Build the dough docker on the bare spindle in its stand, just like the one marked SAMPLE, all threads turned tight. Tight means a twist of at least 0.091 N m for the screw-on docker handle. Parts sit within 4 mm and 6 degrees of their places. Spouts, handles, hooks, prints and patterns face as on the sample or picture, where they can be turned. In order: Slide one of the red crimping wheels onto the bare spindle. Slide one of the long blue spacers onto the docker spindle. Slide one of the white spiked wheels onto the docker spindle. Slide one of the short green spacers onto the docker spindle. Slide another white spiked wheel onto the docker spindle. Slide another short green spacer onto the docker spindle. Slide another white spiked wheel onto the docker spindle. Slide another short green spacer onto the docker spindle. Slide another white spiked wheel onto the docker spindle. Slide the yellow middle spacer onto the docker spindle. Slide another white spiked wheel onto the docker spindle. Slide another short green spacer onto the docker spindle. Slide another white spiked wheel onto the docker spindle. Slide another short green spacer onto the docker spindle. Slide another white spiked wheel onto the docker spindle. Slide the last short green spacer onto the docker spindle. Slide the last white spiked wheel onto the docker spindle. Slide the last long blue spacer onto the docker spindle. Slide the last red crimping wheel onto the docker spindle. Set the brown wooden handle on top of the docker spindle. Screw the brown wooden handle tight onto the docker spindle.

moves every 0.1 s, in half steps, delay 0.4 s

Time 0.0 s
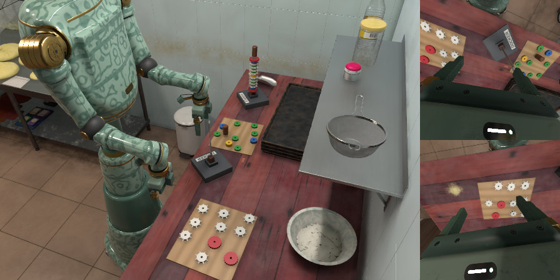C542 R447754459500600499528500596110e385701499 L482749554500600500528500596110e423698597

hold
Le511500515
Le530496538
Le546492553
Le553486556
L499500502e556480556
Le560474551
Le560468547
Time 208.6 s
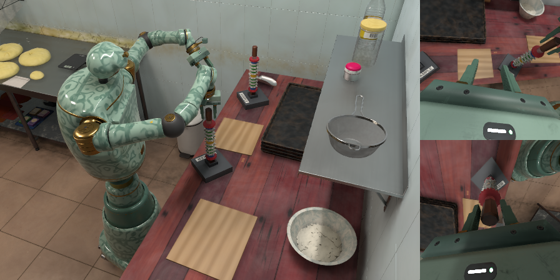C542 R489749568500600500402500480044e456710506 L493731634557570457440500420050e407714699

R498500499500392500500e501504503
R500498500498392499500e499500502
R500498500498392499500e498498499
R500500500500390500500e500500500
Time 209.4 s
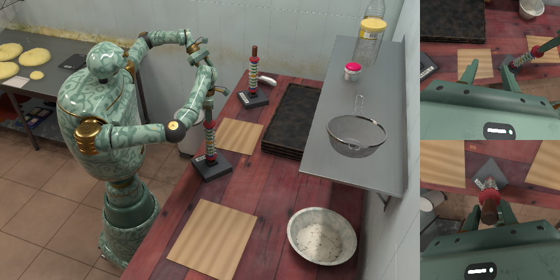C542 R489749568500600500510500400044e456717509 L493730634557570457440500420050e407714699

R500498500500414500500
R498500499500444500500e500502500
R498500499500474500500
hold
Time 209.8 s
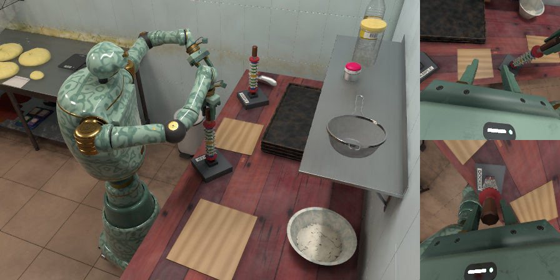C542 R489749568500600500583500444044e456717509 L493731634557570457440500420050e407714699

hold
R500498500500500500485
hold
hold
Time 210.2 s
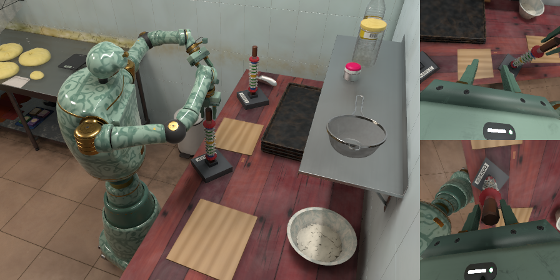C542 R489750568500600500597500477044e456717509 L493731634557570457440500420050e407714699

hold
hold
hold
R497500501500542500500
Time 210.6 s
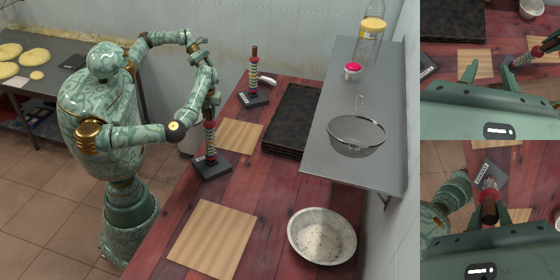C542 R489750568500600500597500477031e456717509 L493731634557570457440500420050e407714699

R497500501501584498500
R498500499501604498500
R501500498500606500500
R501500498500606500500
R500500500500606500500
R498500499500604500500
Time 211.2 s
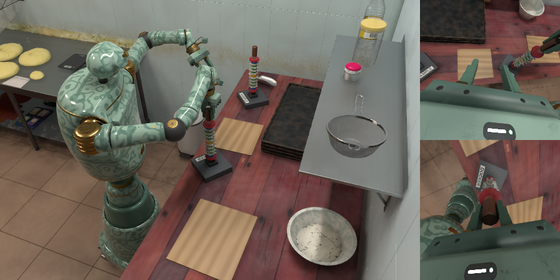C542 R489750568500600500582500442031e456715508 L493730634557570457440500420050e407714699

R498500499500604500500
R498500499500606500500
R500500500500606500500
R500500500500606500500
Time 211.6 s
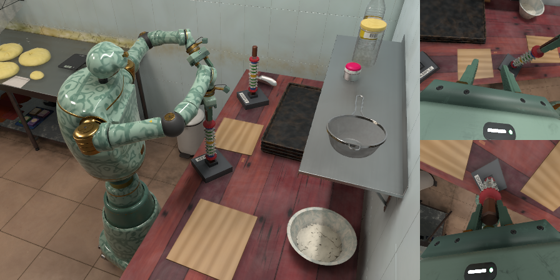C542 R489749568500600500510500401031e456705506 L493731634557570457440500420050e407714699

R500500500500604500500
R498502499500606500500
R498502499500606500500
R498502499500604500500
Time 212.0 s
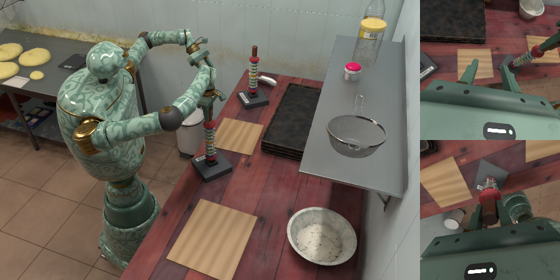C542 R489749568500600500447500415031e455700505 L493731634557570457440500420050e407714699

R501502498500604500500e486462513
R501502498498606499500
R498502499498606499500e490478508
R498502499500604500500e497494501
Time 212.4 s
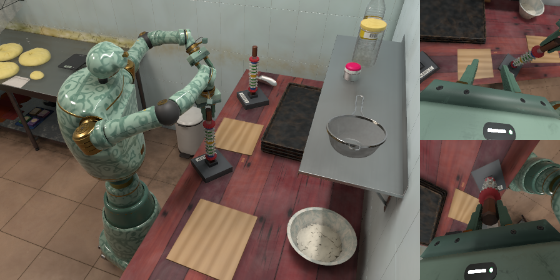C542 R489749568500600500403500476031e453693506 L493731634557570457440500420050e407714699

R499502497500604500500e499496502
R499502497500606500500e499496502
R500502500498604499500e499500502
R500502500498592499500e499500504
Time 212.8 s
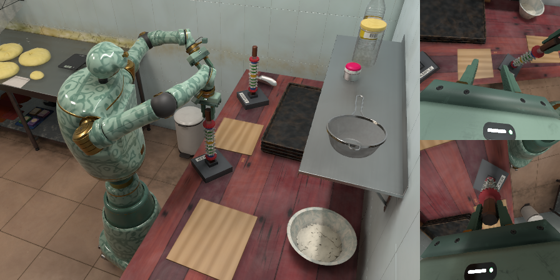C542 R489749569500600500413500549031e450686508 L493730634557570457440500420050e407714699

R500502500498580499500e500504500
R498502499500574500500e502506497
R499502497501574498500e502502497
R498502499498572499500e499498502
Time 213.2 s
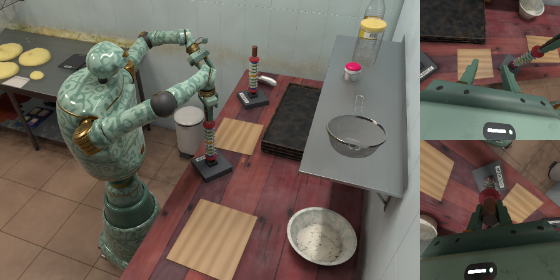C542 R489749568500600500469500595031e450686509 L493731634557570457440500420050e407714699

R500502500498570499500e501502503
R500502500498554499500
R498500499500486500497e500500500
hold
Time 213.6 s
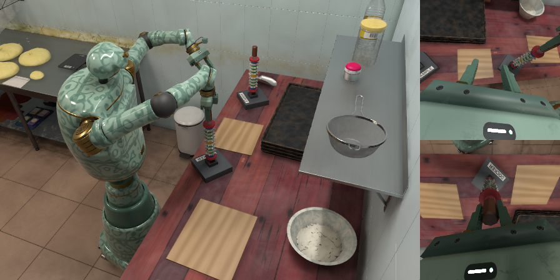C542 R489749568500600500529500596031e450686509 L493730634557570457440500420050e407714699

hold
hold
hold
R500498500500508500500
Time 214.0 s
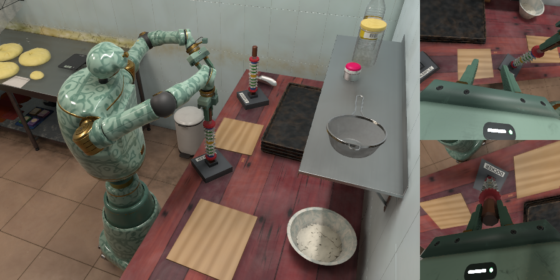C542 R489750568500600500537500593031e450686509 L493731634557570457440500420050e407715699

R500498500500516500500e502502501
R498498499500520500500e504506498
R498498499500518500500
R498498499500518500500
R498498499500520500500
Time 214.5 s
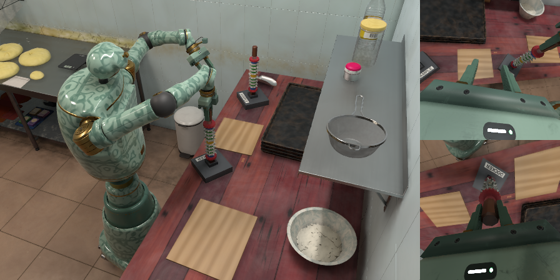C542 R489750568500600500539500592031e450686509 L493731634557570457440500420050e407715699

R498498499500520500500
R498498499500498500500
hold
hold
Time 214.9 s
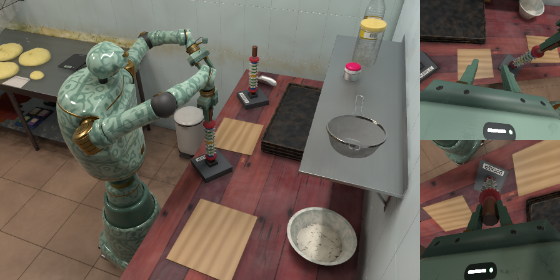C542 R489750568500600500552500585031e450686508 L493731634557570457440500420050e407714699

hold
hold
R500500500500500500539
hold
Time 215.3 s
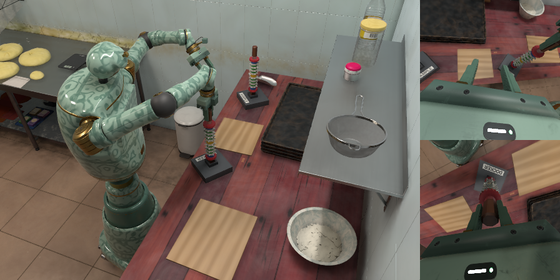C542 R489750568500600500551500586031e450686508 L493731634557570457440500420050e407714699

hold
hold
R498498499
R498484499
R498466499
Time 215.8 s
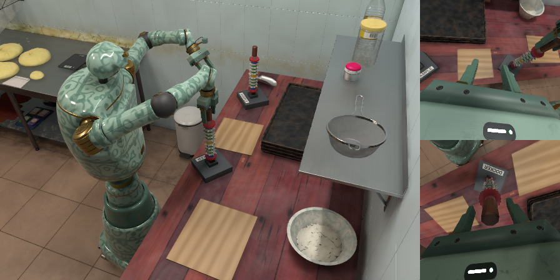C542 R489750568500600501551500586070e450686508 L493731634557570457440500420050e407714699

R499446502e496490502
R497434501e495492497
R494432491e495490487
R487440476e493480478
R474456457
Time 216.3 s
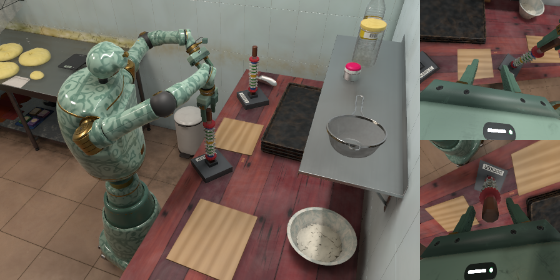C542 R489746568500600501551500586070e449684508 L493731634557570457440500420050e407714699

R461472437
R451486423
R449494416
R451498423
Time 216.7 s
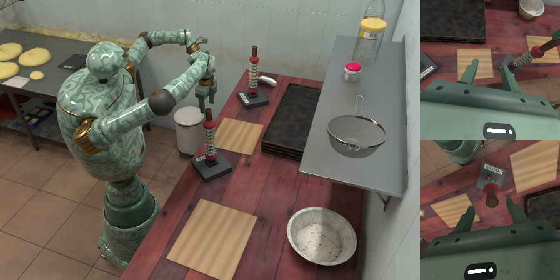C542 R487733567500600501551499586070e448682506 L493731634557570457440500420050e407714699

R458500434
R469500454
R480500472
R492500487
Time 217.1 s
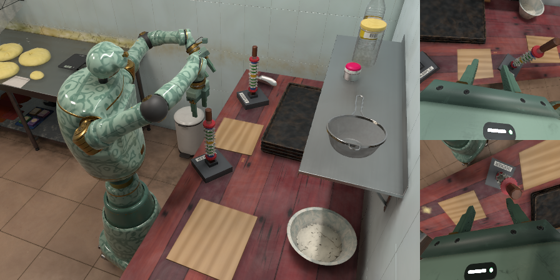C542 R477729550500600501551499586070e443676484 L493731634557570457440500420050e407714699

hold
R498500499
R497500501
hold
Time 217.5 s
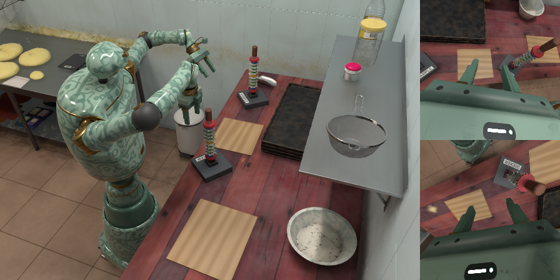C542 R472729542500600501551499586070e440675477 L493731634557570457440500420050e407714699

hold
hold
hold
hold
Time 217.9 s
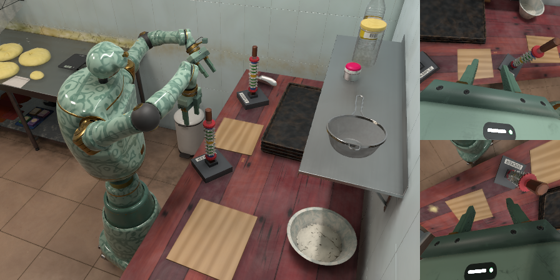C542 R471729542500600501551500586070e440675477 L493731634557570457440500420050e407714699

hold
hold
hold
hold
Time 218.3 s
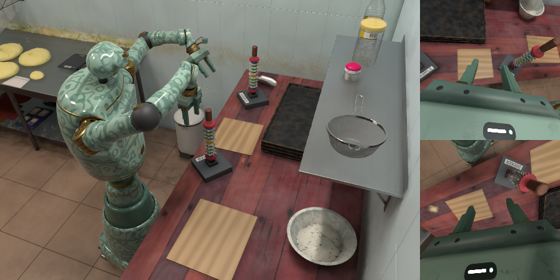C542 R471729542500600501551500586070e440675477 L493731634557570457440500420050e407714699

hold
hold
hold
hold
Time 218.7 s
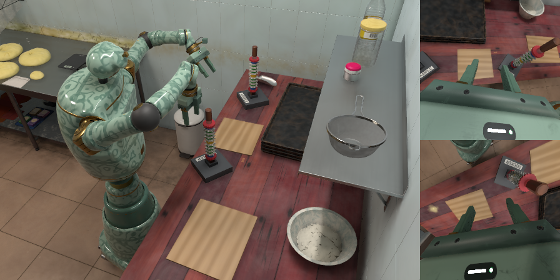C542 R471729542500600501551500586070e440675477 L493731634557570457440500420050e407714699

done
